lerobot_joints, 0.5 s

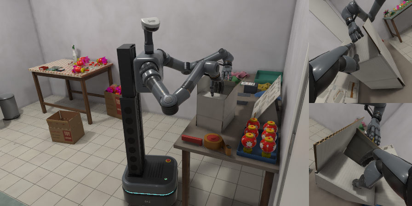R joints 32 60 -19 130 80 -78 0, 494 -129 257, 0 0 -100, 50 87 0, 60, tips 18 12 123, 27 89 125, 6 87 126, -16 81 121. L joints 46 38 -17 88 102 -91 -55, 582 100 244, -4 -32 -95, 13 94 -33, 52, tips 28 -82 94, 34 -146 93, 6 -155 99, -22 -144 97. Torso joints 632. Base. Camera 327 -1570 820, -15 90 -40, 99 14 -5
{"right_j1.pos": 32.4, "right_j2.pos": 59.6, "right_j3.pos": -19.4, "right_j4.pos": 129.6, "right_j5.pos": 80.3, "right_j6.pos": -78.4, "right_j7.pos": -0.4, "right_grip.pos": 62, "right_thumb_x.pos": 17.8, "right_thumb_y.pos": 11.7, "right_thumb_z.pos": 123.3, "right_index_x.pos": 27.4, "right_index_y.pos": 89.3, "right_index_z.pos": 125.2, "right_middle_x.pos": 5.6, "right_middle_y.pos": 86.9, "right_middle_z.pos": 126.1, "right_ring_x.pos": -15.6, "right_ring_y.pos": 80.5, "right_ring_z.pos": 121.4, "left_j1.pos": 45.5, "left_j2.pos": 37.5, "left_j3.pos": -16.5, "left_j4.pos": 87.9, "left_j5.pos": 102.2, "left_j6.pos": -90.8, "left_j7.pos": -54.6, "left_grip.pos": 54, "left_thumb_x.pos": 27.7, "left_thumb_y.pos": -81.6, "left_thumb_z.pos": 94.5, "left_index_x.pos": 33.7, "left_index_y.pos": -145.9, "left_index_z.pos": 92.6, "left_middle_x.pos": 5.6, "left_middle_y.pos": -154.6, "left_middle_z.pos": 99.3, "left_ring_x.pos": -21.9, "left_ring_y.pos": -144.2, "left_ring_z.pos": 97.2, "t1.pos": 632.2, "forward.pos": 0.0, "left.pos": 0.0, "turn_left.pos": 0.0}

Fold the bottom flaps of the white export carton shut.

{"right_j1.pos": 32.2, "right_j2.pos": 59.7, "right_j3.pos": -19.7, "right_j4.pos": 129.4, "right_j5.pos": 80.2, "right_j6.pos": -78.4, "right_j7.pos": -0.8, "right_grip.pos": 41, "right_thumb_x.pos": 16.7, "right_thumb_y.pos": 20.6, "right_thumb_z.pos": 123.3, "right_index_x.pos": 26.9, "right_index_y.pos": 85.6, "right_index_z.pos": 124.9, "right_middle_x.pos": 5.6, "right_middle_y.pos": 83.9, "right_middle_z.pos": 124.2, "right_ring_x.pos": -15.6, "right_ring_y.pos": 81.5, "right_ring_z.pos": 121.3, "left_j1.pos": 45.8, "left_j2.pos": 37.5, "left_j3.pos": -17.1, "left_j4.pos": 88.0, "left_j5.pos": 101.7, "left_j6.pos": -90.9, "left_j7.pos": -54.4, "left_grip.pos": 49, "left_thumb_x.pos": 27.4, "left_thumb_y.pos": -81.7, "left_thumb_z.pos": 93.6, "left_index_x.pos": 33.7, "left_index_y.pos": -142.8, "left_index_z.pos": 96.6, "left_middle_x.pos": 5.6, "left_middle_y.pos": -148.2, "left_middle_z.pos": 107.3, "left_ring_x.pos": -22.3, "left_ring_y.pos": -143.7, "left_ring_z.pos": 97.4, "t1.pos": 632.4, "forward.pos": 0.1, "left.pos": 0.0, "turn_left.pos": 0.0}
